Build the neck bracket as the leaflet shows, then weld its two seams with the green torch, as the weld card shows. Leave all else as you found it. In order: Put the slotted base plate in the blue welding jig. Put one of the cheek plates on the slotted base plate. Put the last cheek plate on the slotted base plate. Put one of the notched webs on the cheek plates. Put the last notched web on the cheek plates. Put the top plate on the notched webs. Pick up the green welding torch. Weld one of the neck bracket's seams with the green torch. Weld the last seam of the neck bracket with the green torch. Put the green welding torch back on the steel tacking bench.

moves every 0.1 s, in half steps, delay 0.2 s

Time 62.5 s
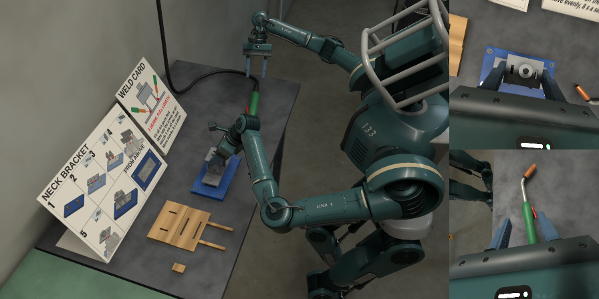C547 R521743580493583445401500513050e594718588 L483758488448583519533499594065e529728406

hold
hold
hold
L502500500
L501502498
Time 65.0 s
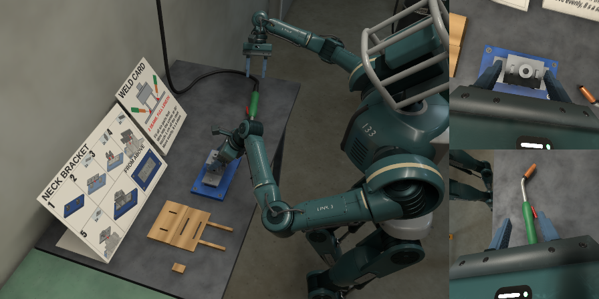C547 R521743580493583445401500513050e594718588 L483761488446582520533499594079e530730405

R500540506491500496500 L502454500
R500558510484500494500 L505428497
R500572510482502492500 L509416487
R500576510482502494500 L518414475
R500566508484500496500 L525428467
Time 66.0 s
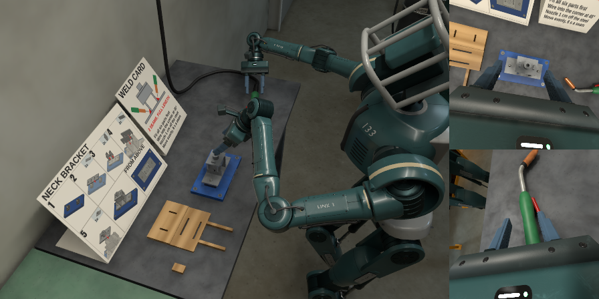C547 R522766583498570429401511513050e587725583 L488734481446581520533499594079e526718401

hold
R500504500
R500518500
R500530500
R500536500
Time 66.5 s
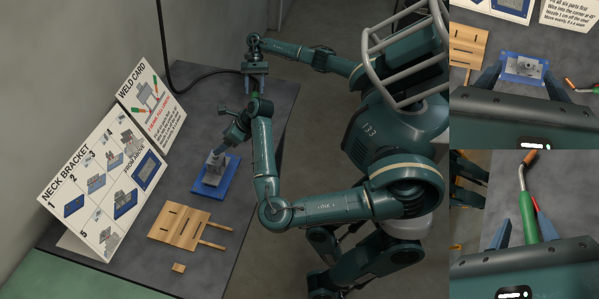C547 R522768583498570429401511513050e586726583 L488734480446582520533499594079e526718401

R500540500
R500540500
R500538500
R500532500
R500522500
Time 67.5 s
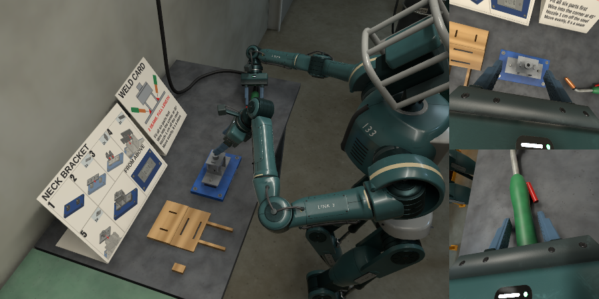C547 R522781583498570428401510512050e583729580 L488734480446581520533499594079e526718401

hold
R504504501500500498492
hold
R502504500501500498492
hold
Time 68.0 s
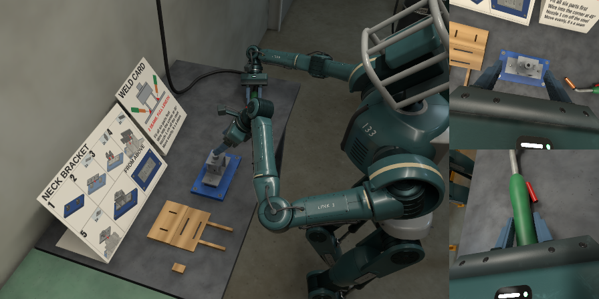C547 R522781583497570429401509513035e584729580 L488734480446582520533499594079e526718401

R502504500501500498492
hold
hold
R502482500 L500484502
R502458500 L503466503500504500478
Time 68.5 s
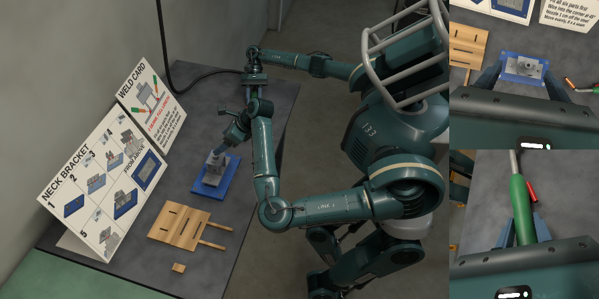C547 R522781583498570429401509513035e584729580 L488734480446581520533499594079e526718401

R501428498498500499500 L508460506498510500500
R503410495495502495500 L513462509495516503500
R505406486488506486500 L514470513493522504500
R509414477482510478500e501470512 L516478515493526506500
R510428473479512474500e501466514 L516488517493526506500
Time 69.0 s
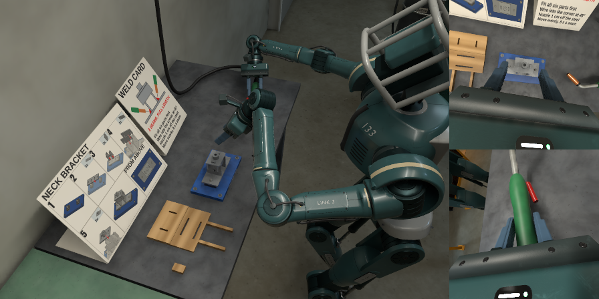C547 R522763581501568427403517515035e587724583 L490725483447581523544503590057e525713402

R510438473481512472500e502472510 L516494517493526504500
R509446471480512470500e501480506 L516496517493526504500
R507448471479512472500e503484505 L516496515493526506500
R507450471479512472500e507488504 L516496515493526506500
R508452473481512472500e510490506 L516496517493524504500
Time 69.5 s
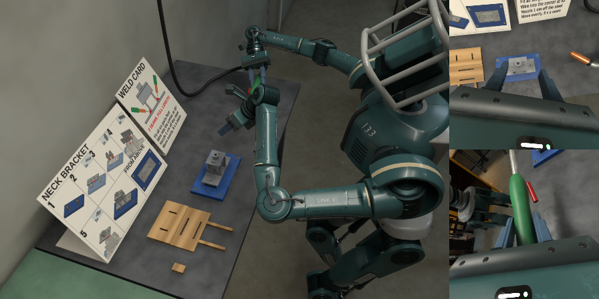C547 R525748574507553416412543520035e587719585 L494723487449581530563511577057e524711403

R508456473480512470500e512492505 L518498516493524504500
R508458473480512470500 L516498517493526506500
R508458473480512470500 L516496515495526505500
R506460474478514470500 L518496514495526503500
R506462474479514472500 L516496515493524504500
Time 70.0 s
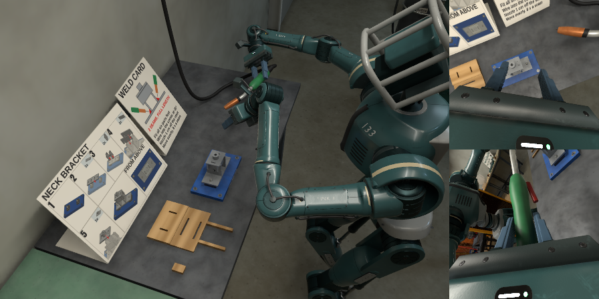C547 R526737567508535407430569520035e590716587 L499722492453581536579519559057e524709403

R506464474478512470500 L516496517493524506500
R506468474478512470500 L516496515493526506500
R506472474480512470500 L518498514493526504500
R506472476480512470500 L518498514493526504500
R504474476478512470500 L518496514493526506500
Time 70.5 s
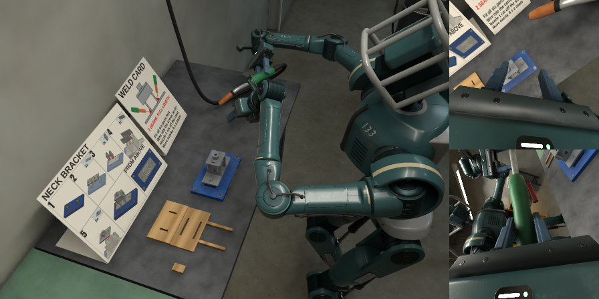C547 R528727559501513401457590511035e598715589 L504721496460582542590526535057e524707405

R504476474478514470500 L516496515493524506500
R504478474480514470500 L516498517493524504500
R504480476478512470500 L518498516493526504500
R502484477478512470500 L518498514493526504500
R504488474480512468500 L515496513493526506500
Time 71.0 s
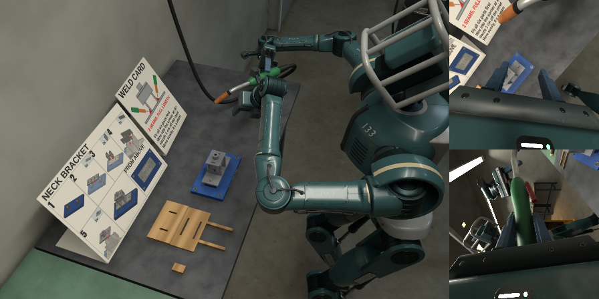C547 R529721552490495401484599496032e607712591 L508721501467583545594532510057e524705407

R504490476480514468492 L518496514493526506500
R502492477478514470500 L518496514495524505500
R502494477478512470500 L516498515495524503500
R502496477480512470500 L516498515493524504500
R502498477480514470500 L518496514493526506500
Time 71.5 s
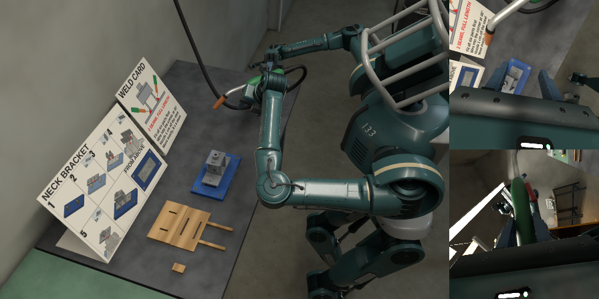C547 R529719545474481405510597478032e615706593 L513720505475584547592536485057e524703410

R502502477478514468500 L518496514493526506500
R502506477478512468500 L517496512493526504500
R503506479478512470500 L517498512493524504500
R503508479478512470500 L518498514493524506500
R502510477478512468500 L518496514493526506500
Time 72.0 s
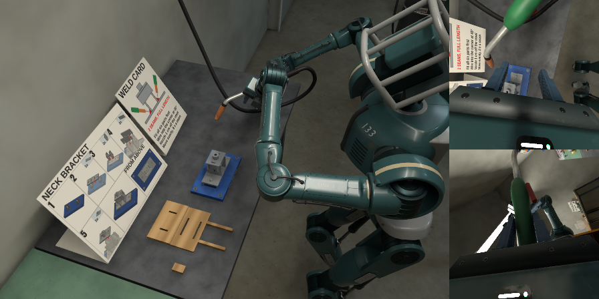C547 R530721539456474414531585458033e620699593 L517719509482587546584538461057e524701414

R502514477478514468500 L516496515493526504500
R503518479478514468500 L515498513493524504500
R503522479478512468500 L517498512493524506500
R503522479478512468500 L517498512493526506500
R505524478478512470500 L515496511493524504500
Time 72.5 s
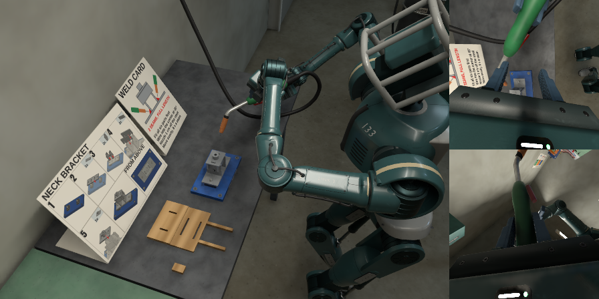C547 R530725534440473425545566440033e622696592 L521718512488589544571538441057e525699418

R505524478478512470500 L515496511495522503500
R503522479481512472500 L513498511495520505500
R502518483485508479500 L513498509497516503500
R503510489488504486500 L510498506496512501500
hold
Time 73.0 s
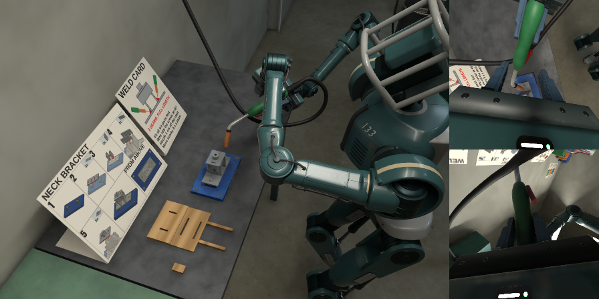C547 R531732528425479438551541424033e622696592 L526718516494591541554537425057e527696424

hold
hold
hold
hold
R498508492497502495500 L494526500
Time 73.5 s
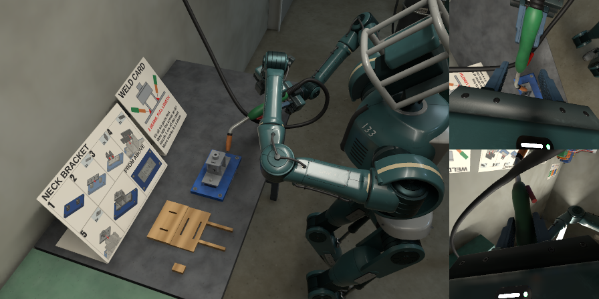C547 R531733527424480438552538424033e622696592 L526718516495592540552536423057e527695424

R495516487496504491500 L487552499500502498500e499540494
R494520483494504491500 L486570501
R496520483494504493500 L487578505500498502500
R498518484497502495500 L491576504
R499516486 L494566501
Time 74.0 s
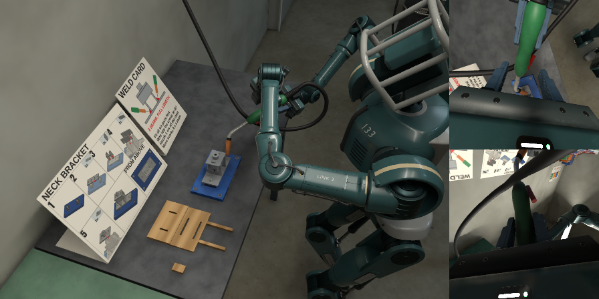C547 R530737524421483441551534421033e621701593 L523732516495592540552536423057e526704423

R497514488497502497500 L495556503500500502500
R497512488 L495550505
R500506492 L497540505
R501502496 L497530505
L499516504
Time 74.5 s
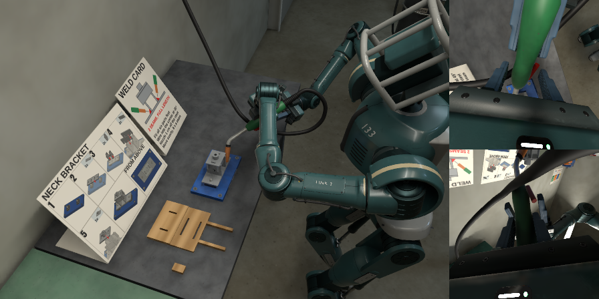C547 R529741521420484442551534421033e619705593 L522747518494592540552537423057e527712422

hold
hold
hold
hold
R501498498 L502498500
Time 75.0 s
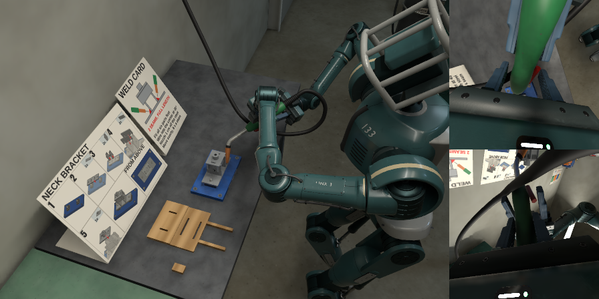C547 R529741521420484442551534421033e619706593 L522749518494592540552537423057e527713422

R501498496 L502496500499498502478
hold
R500498500 L500500500
R500498500 L498500500
hold
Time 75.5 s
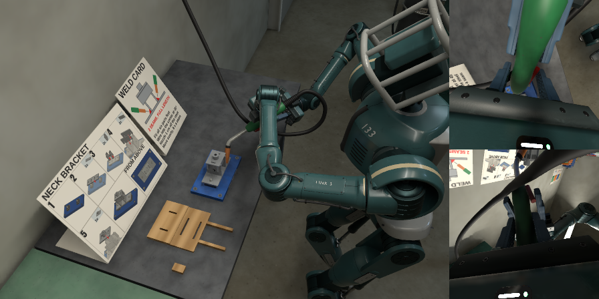C547 R529741521420484442551534421034e619706592 L522749518493592539552537423041e527713423

R500498500 L498500500
R500498500 L496500501
R498498500
L496498501500500500500
R498498500 L496500501
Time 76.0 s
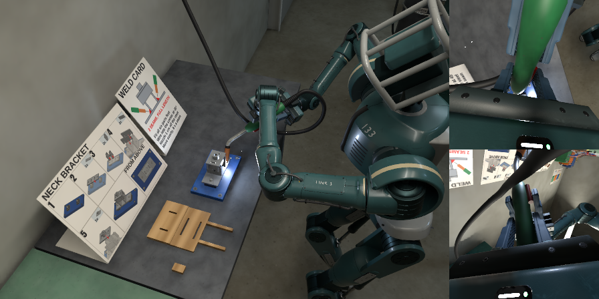C547 R528741521420484442551534421034e619706592 L521749518493592539552537423040e527713423

L496500501
R500498500
R500498500 L498500500
R498498500 L496500501
L496500501
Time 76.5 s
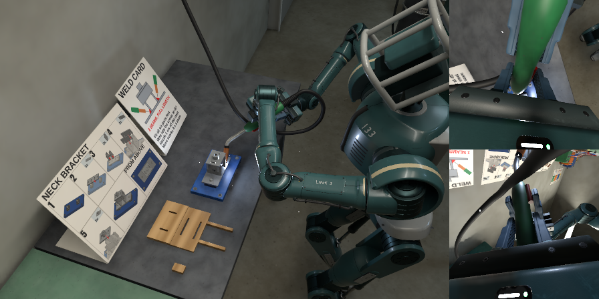C547 R527741521420484442551534421034e619707592 L521749519493592539552537423040e527712423

R500498500 L496500501
R500498500
R498498500 L496500501
L496500501
R500498500 L496500501
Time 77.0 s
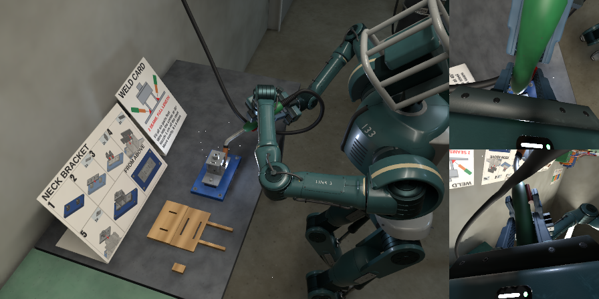C547 R526741521420484442551534421034e618707592 L520749519493592539552537423040e528712423

R500498500
R498498500 L496500501
R498498500 L494500501
hold
hold
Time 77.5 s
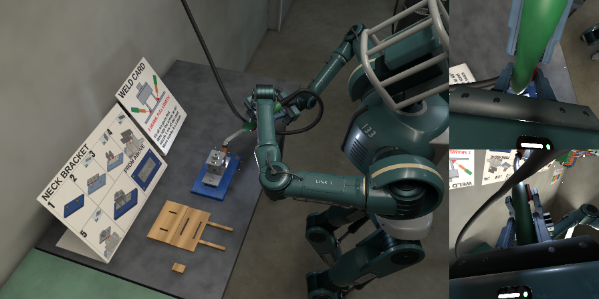C547 R525741522420484442551534421034e618707592 L519749519493592539552537423040e528712424

hold
R500498500 L498500500
R498498500 L496500501
R498498500 L496500501
R498498500 L496500501
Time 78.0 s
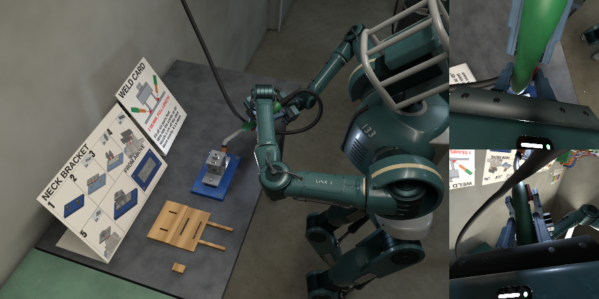C547 R525741522420484442551534421034e618708592 L518749519493592539552537423040e528712424

L496500501
R500498500 L496500501
R500498500
R498498500 L496500501
L496500501
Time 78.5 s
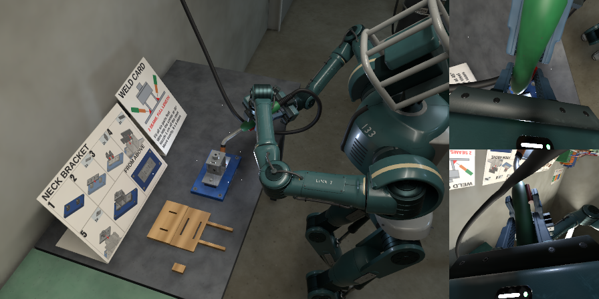C547 R524741522420484442551534421034e618708592 L517749520493592539552537423040e528712424

R500498500 L496500501
R500498500 L496500501
R498498500 L496500501
L496500501
R500498500 L496500501
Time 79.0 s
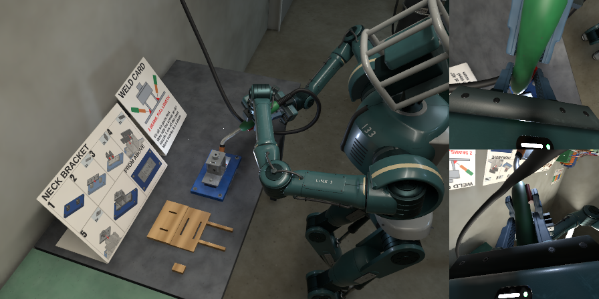C547 R523741522420484442551534421034e617709592 L516749520493592539552537423040e528712425

R500498500
R498498500 L496500501
L496500501
R500498500 L496500501
R500498500 L496500501
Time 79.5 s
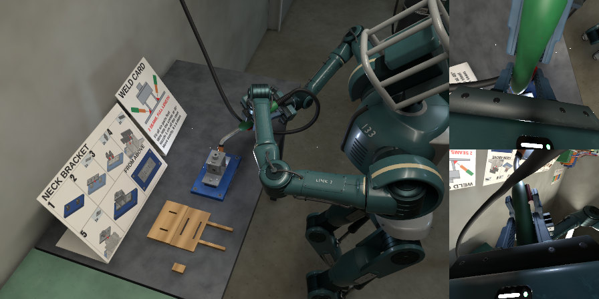C547 R522741523420484442551534421034e617709592 L516749520493592539552537423040e528712425

R498498500 L496500501
L496500501
R500498500 L496500501
R500498500 L496500501
R498498500 L496500501
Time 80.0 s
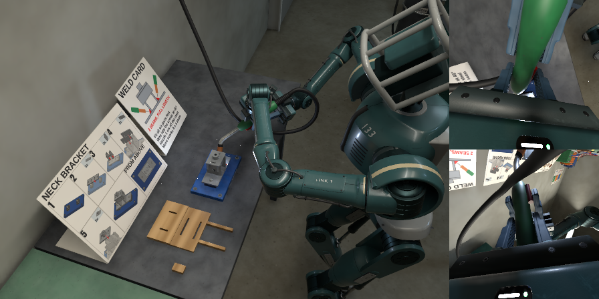C547 R522741523420484442551534421034e617709592 L515749520493592539552537423040e528711425

L496500501
R500498500 L496500501
R500498500
R500498500 L496500501
R498498500 L496500501
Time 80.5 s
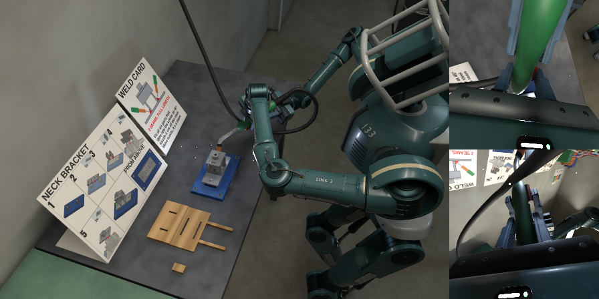C547 R521741523420484442551534421034e617710592 L514749521493592539552537423040e528711426

R498498500 L496500501
L496500501
R500498500 L496498501
R498498500 L496500501
L496500501
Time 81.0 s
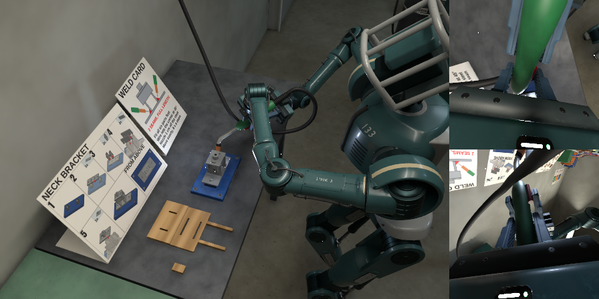C547 R520741523420484442551534421034e616710592 L513749521493592539552537423040e528711426

R500498500 L496500501
R500498500
R500498500 L496500501
R498498500 L496500501
L496498501
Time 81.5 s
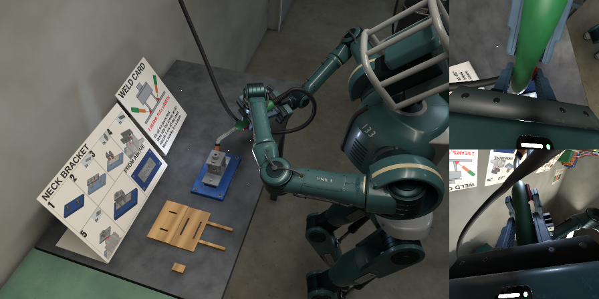C547 R519741524420484442551534421034e616711592 L512749521493592539552537423040e528711427

R500498500 L496498501
R500498500
R500498500 L496500501
R498498500 L496500501
L496500501
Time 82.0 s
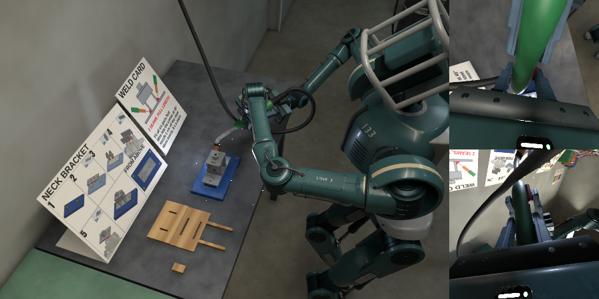C547 R518741524420484442551534421034e616711592 L512749522493592539552537423040e528711427

R500498500 L496500501
R500498500
R500498500 L496500501
R498498500 L496500501
L496500501
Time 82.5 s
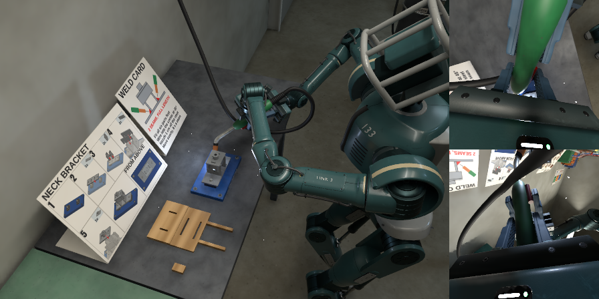C547 R517741524420484442551534421034e616712592 L511749522493592539552537423040e529711427

R500498500 L496500501
R500498500 L496500501
R500498500 L496500501
R498498500 L496500501
L496498501
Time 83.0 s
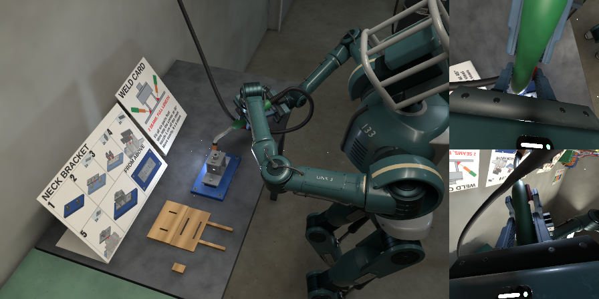C547 R517741525420484442551534421034e615712592 L510749522493592539552537423040e529710428

R500498500 L496498501
R500498500 L496500501
hold
L498498500500500500518
R502498500
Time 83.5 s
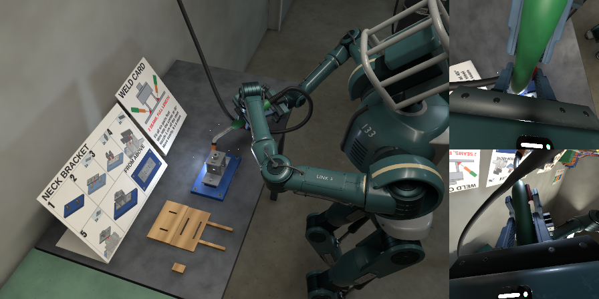C547 R516741525420484442551534421034e615712592 L509749522493592539552537423040e529710428

hold
hold
L502500500
hold
hold
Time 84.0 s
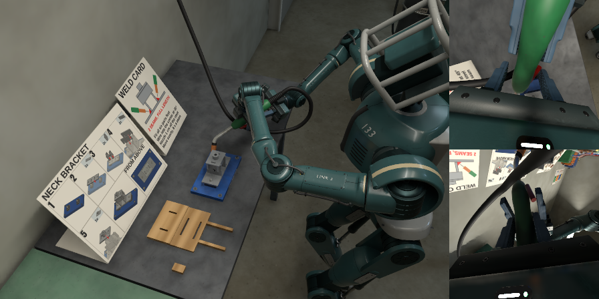C547 R516741525420484442551534421034e615712592 L509749523493592539552537423058e529710428

R504494499 L506498499502498501508
R510492498 L510496498507496502500
R514490497495500497500 L514496497509496504500
R516490496493500498500 L518496498512496505500
R519492495 L519496495514494505500
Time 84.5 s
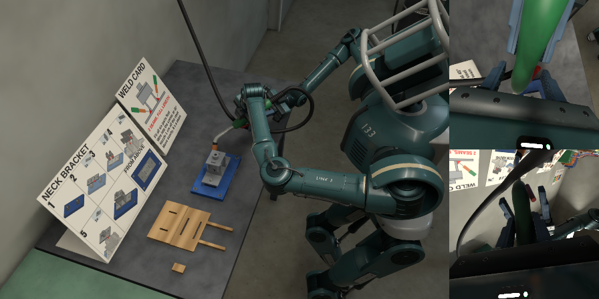C547 R518740524420484442551533421034e616711592 L511748522491590543553541425066e528711425

R523496492495502497500 L521498495516492506500
R523498492493502498500 L523498494516492506500
R523498494 L524500496516494506500
R523500494495502497500 L522502497516494506500
R523502492493502498500 L519502495516494506496e504530474
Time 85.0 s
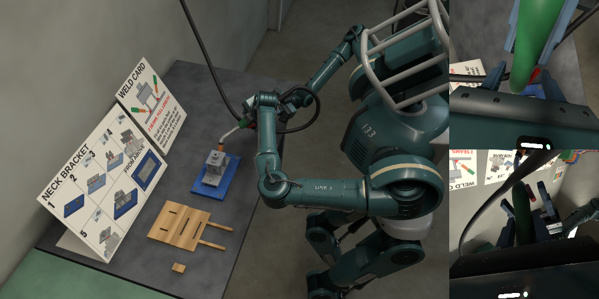C547 R523739523420483443551530420034e618707592 L517748521482582554554554436066e527716417

R520504491 L517502494514494507500
R517504492 L516502496512494505500
R515504492495500497500 L511504495509494504506
R511502493 L509504494507496502500
R505502495 L505502497504498501500
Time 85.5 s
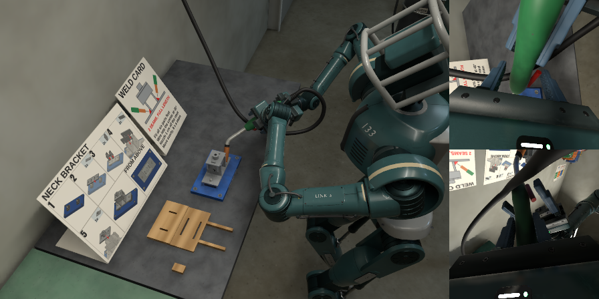C547 R528740521419482444551528418034e619706592 L521748520474573563554565447062e528722412

R501500498
L500500500
hold
hold
hold
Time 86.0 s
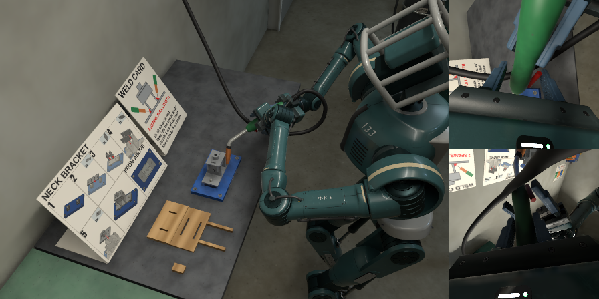C547 R529741521419482444551528418034e619706592 L522749519473572564555566448062e528723411

R500496500 L498496499500500502500
L496494499502500501476
R498496500
L498498500
hold
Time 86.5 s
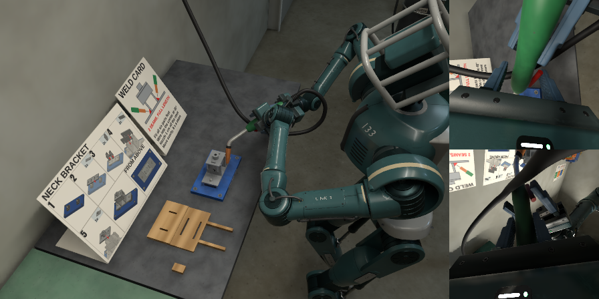C547 R529740521419482444550528418034e619706592 L521748519473571565554567449051e528723410

R500500500
L498500500
R498498500
L498500500
R498498500 L498500500
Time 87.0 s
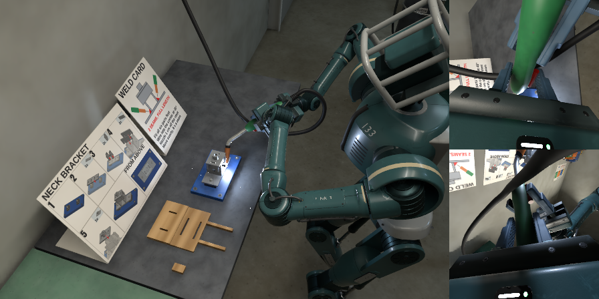C547 R528740521419482444551528418034e619707592 L520748519473571565554567449043e528723410

L498500500
R498498500 L498500500
R498498500 L496500501
R498498500
R498498500 L498500500
